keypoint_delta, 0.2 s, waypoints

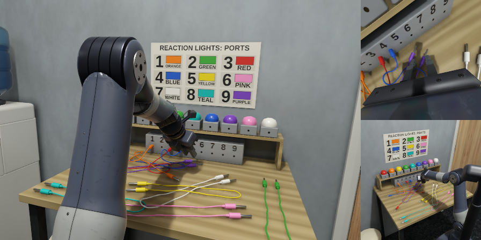R 45 292 839, 41 74 54, 80 0 -61, 26. Base. Camera 1175, 1 20 98, 100 -3 0

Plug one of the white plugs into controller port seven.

R527506475525500487516500476 B500500500
